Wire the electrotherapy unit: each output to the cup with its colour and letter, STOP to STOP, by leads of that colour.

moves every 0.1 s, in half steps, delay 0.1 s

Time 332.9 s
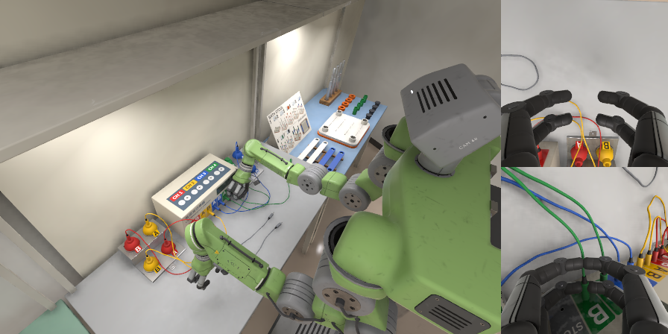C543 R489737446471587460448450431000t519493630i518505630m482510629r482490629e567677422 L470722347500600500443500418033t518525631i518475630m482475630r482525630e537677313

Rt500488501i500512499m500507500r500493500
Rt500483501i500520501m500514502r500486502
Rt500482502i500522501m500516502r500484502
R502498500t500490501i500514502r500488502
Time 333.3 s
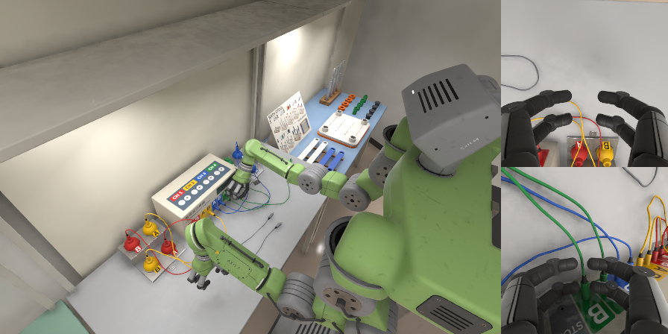C543 R489736446470587460448450431019t519480631i518516630m482518630r482482630e567677422 L471722347500600500443500418033t518525631i518475630m482475630r482525630e538677313

R510488501t500498499i500505500m500505500r500496500
R521472506t500501500m500501500
R538458514502504500500m500499500r500501500
R559450521502510496500
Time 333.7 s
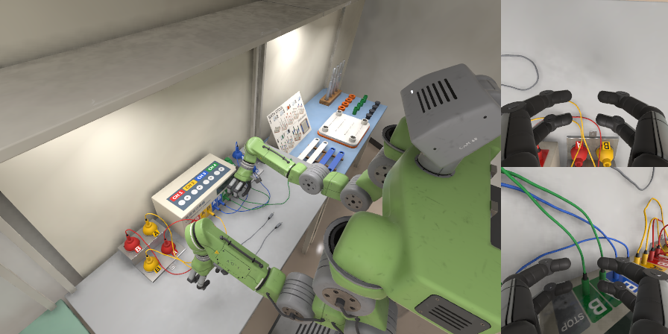C543 R492733447470587460447450431034t519475631i518525630m482526630r482475630e568676421 L470722347500600500443500418033t518525631i518475630m482475630r482525630e538677313

R576458527503516492500m500499500
R582472531505522489500
R593490540504528485500
R607502552506536481500
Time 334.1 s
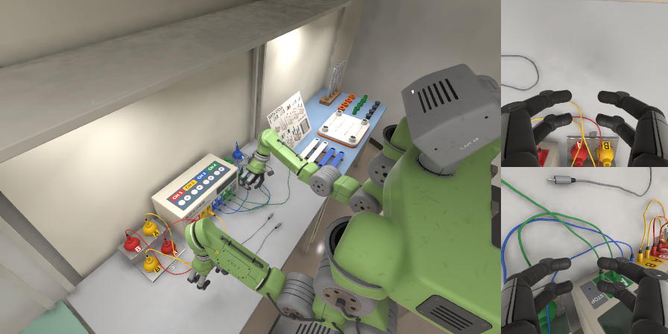C543 R508725454470590467435456438034t519475631i518525630m482525630r482475631e578676419 L471722347500600500443500418033t518525631i518475630m482475630r482525630e537677313

R611510568508542479500
R606512578507546477500
R597510589509546477500
R588508601509544477500
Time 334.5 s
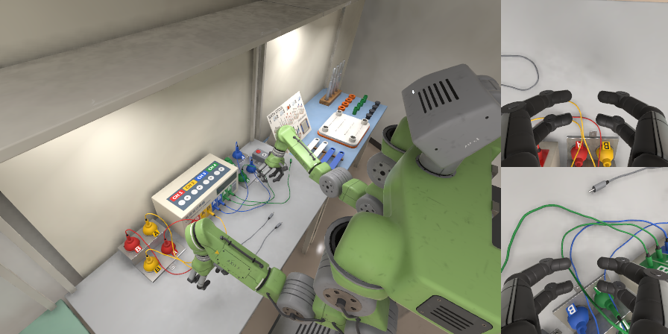C543 R531727470476595481413470460034t519475631i518525630m482525630r482475631e587677418 L471722347500600500443500418033t518525631i518475630m482475630r482525630e537677313

R579506608509544477500
R575508610509544477500
R573508608510540479500
R571506605510538481500
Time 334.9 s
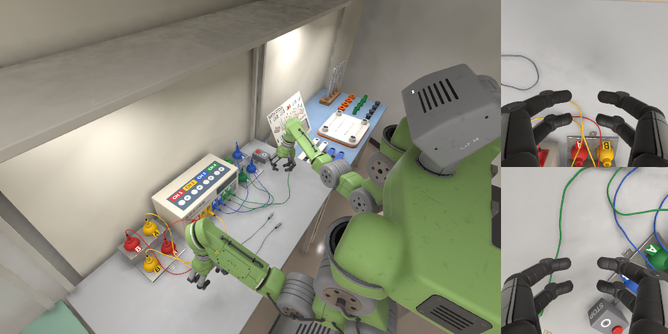C543 R548730493487599492401487489033t519475631i518525630m482525630r482475631e589674427 L471722347500600500443500418033t518525631i518475630m482475630r482525630e537677313

R561506592508532483500
R549508573507524487500
R539514556507518491500
R532522549505514493500
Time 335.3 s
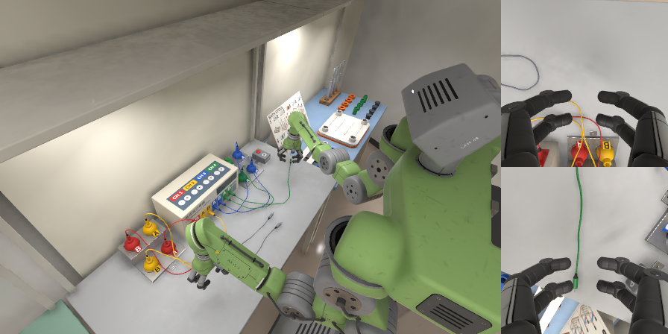C543 R561733513498600498401498512033t519475631i518525630m482525630r482475631e589669442 L471722348500600500443500418033t518525631i518475630m482475630r482525630e537677313

R524526535504510496500
R514528520504506498500
R505526507
R500516502
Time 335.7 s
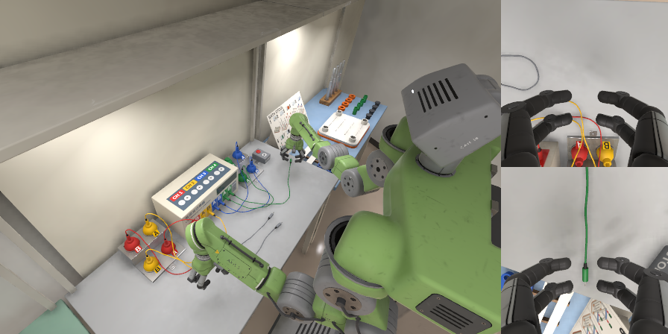C543 R565739519500600499401500517033t519475631i518525630m482525630r482475631e589669446 L471722348500600500443500418033t518525631i518475630m482475630r482525630e537677313

R500508500
hold
hold
hold
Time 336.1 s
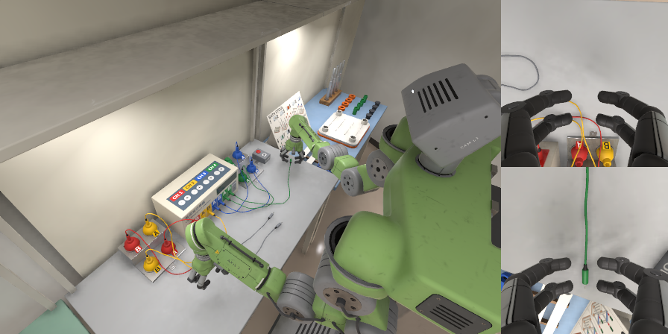C543 R565740519500600500401500517033t519475631i518525630m482525630r482475631e589670446 L471722348500600500443500418033t518525631i518475630m482475630r482525630e537677313

hold
hold
R499496494
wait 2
Re496506504
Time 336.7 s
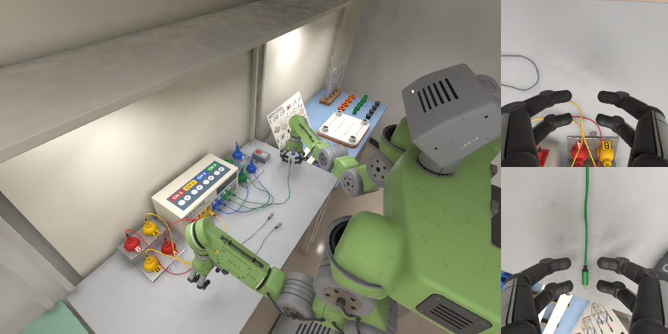C543 R565740519500600500401500517033t519475631i518525630m482525630r482475631e589670446 L471722348500600500443500418033t518525631i518475630m482475630r482525630e537677313

hold
R500502498500502500500t500503500i500497500m500497500r500503500
R500518498500504500500t500505500i500495500m500495500r500505500
R500536500500504500500r500505500
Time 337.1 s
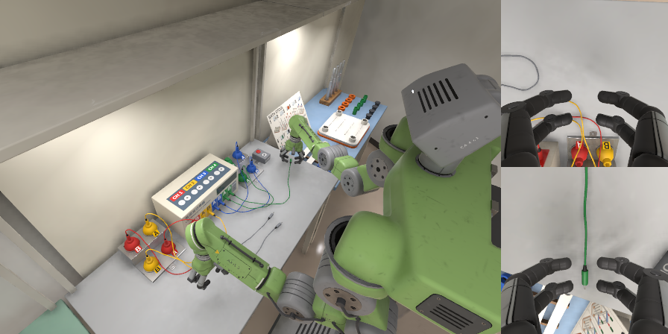C543 R565741519500600500402500518031t519476631i518524630m482524630r482476631e589670446 L471722348500600500443500418033t518525631i518475630m482475630r482525630e537677313

R500538498i500495500m500495500r500505500
R500526498502502500500t500502499i500495500m500495500r500505500
R500512498t500502499i500495500m500495500r500505500
R502502498t500503500i500495500m500495500r500505500
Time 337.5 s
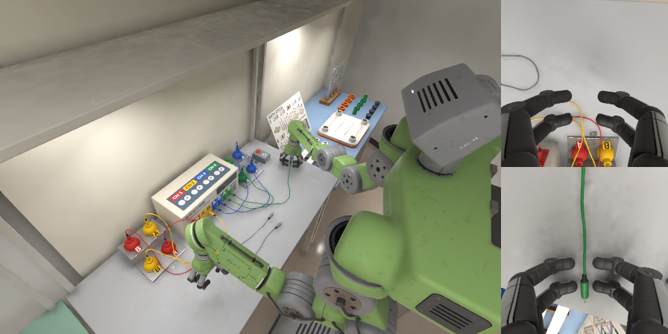C543 R565748519500600500402500520021t519481630i518518630m482518630r482483630e589672447 L471722348500600500443500418033t518525631i518475630m482475630r482525630e537677313

Rt500503500i500495500m500495500r500505500
R502502496t500503500i500495500m500495500r500505500
Rt500504500i500496500m500496500r500505500
Ri500496500m500500501r500500501
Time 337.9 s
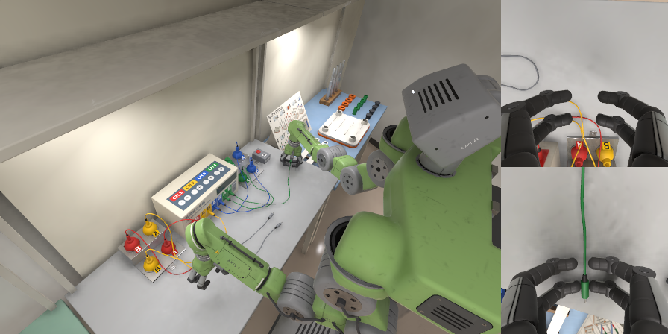C543 R565748519500600500402500520012t519484630i518512630m482513630r482487630e589672447 L471722347500600500443500418033t518525631i518475630m482475630r482525630e537677313

Rt500504500i500496500m500501500r500499500
Rt500504500i500496500
Rt500504500i500496500
Rt500504501i500496501
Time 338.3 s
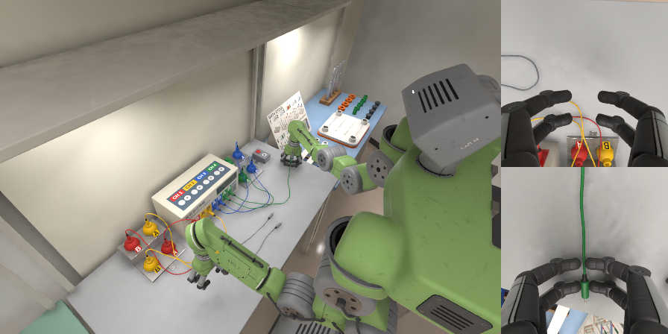C543 R565748519500600500402500520002t519490630i518507630m482513630r482487630e589672447 L471722347500600500443500418033t518525631i518475630m482475630r482525630e537677313

Rt500504501i500496501
Ri500495500
Rt500504500i500495500
Rt500500499i500498499m500499500r500501500
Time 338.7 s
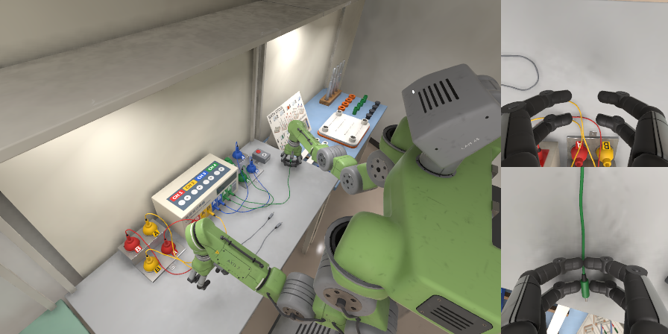C543 R565747519500600500402500520000t519491631i518506631m482514630r482487630e589672447 L471722347500600500443500418033t518525631i518475630m482475630r482525630e537677313

Rt500508494i500487491m500488493r500512493
Rt500515488i500477481m500477485r500523485
Rt500520484i500471474m500472478r500528478
Rm500474480
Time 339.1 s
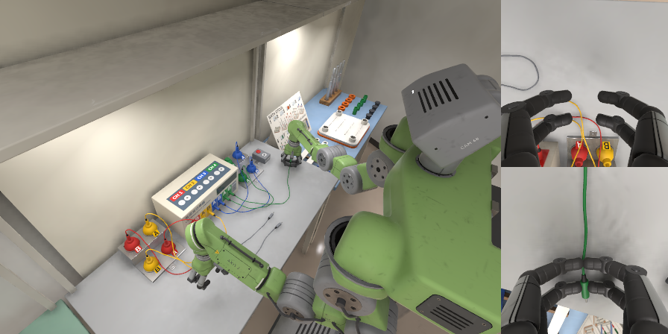C543 R564748519500600500402500520000t519492630i518506630m482511629r482489629e589672447 L471722348500600500443500418033t518525631i518475630m482475630r482525630e537677313

R502490496r500526480
R500470496
R491448495501506508500t500519485
R477436491502514518500
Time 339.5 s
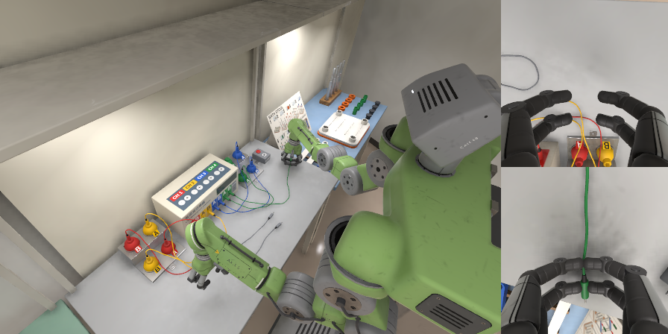C543 R564742519498600500402498521000t519493630i518506630m482510628r482489629e589671446 L471722348500600500443500418033t518525631i518475630m482475630r482525630e537677313

R462436486503520528500e512504479
R448440484504522534500r500527480
R431448480503528540500
R411450476500536552500
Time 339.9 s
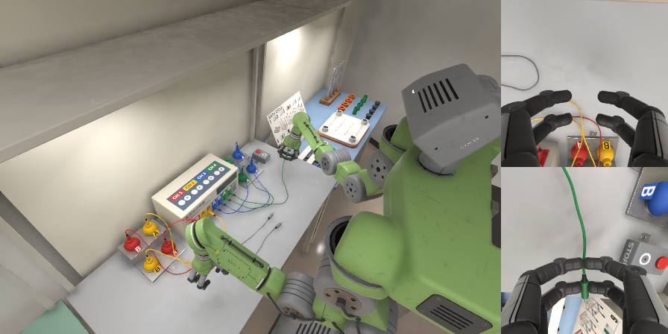C543 R552730516475597506411474537000t519493630i518506630m482511628r482489629e592673439 L471722347500600500443500418033t518525631i518475630m482475630r482525630e537677313

R398452474497540563500
R394452472492544567500m500474480
R396454472486544570500
R396454472480544573500
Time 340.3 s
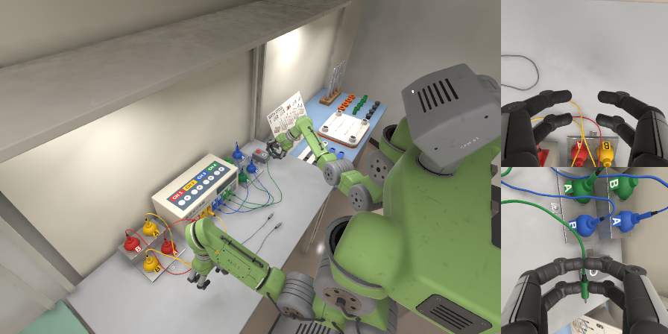C543 R528719511437576515447443563000t519493630i518506630m482511628r482490629e594679429 L471722347500600500443500418033t518525631i518475630m482475630r482525630e537677313

R400454473476542571500
R400454473472538572500
R402456475466534570500
R402456475462530569500
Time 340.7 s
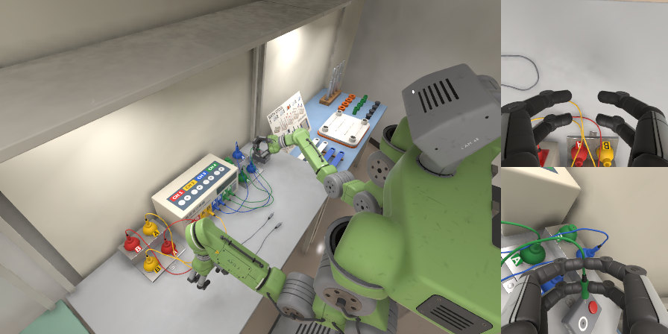C543 R509710506414545524492442581000t519493630i518506630m482511628r482489629e594684422 L471722347500600500443500418033t518525631i518475630m482475630r482525630e537677313

R400456475457524565500
R402460475457518559500
R413468480459512547500
R426478484466508536500
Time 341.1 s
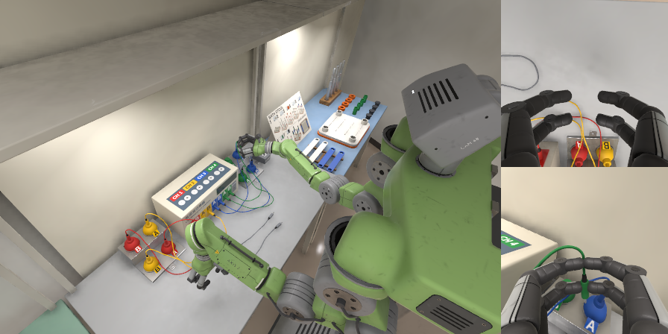C543 R485699501405511530527480594000t519493630i518506631m482511628r482490629e587688418 L471722347500600500443500418033t518525631i518475630m482475630r482525630e537677313

R441496493473508527500
R456524501476506521500
R472538505484504514500
R488538503493502507500
